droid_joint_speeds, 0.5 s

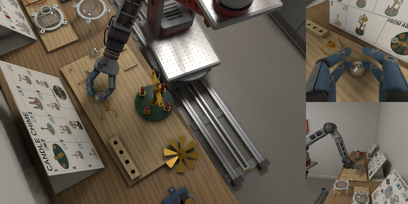R joints 85 53 107 -53 -41 110, 421 -679 58, 57 -59 -57, -72 -69 0, 23, tips 18 -20 146, 18 20 146, -18 20 146, -18 -20 146. Torso joints 496. Base. Camera 928 -747 1143, -34 22 -92, 39 92 7

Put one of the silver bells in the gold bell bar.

[0.00, 0.00, 0.00, 0.00, 0.00, 0.00, 0.93, 0.000, 0.012, 0.000, 0.000, -0.012, 0.000, 0.000, -0.011, 0.000, 0.000, 0.011, 0.000, 0.000, 0.000, 0.000, 0.000]
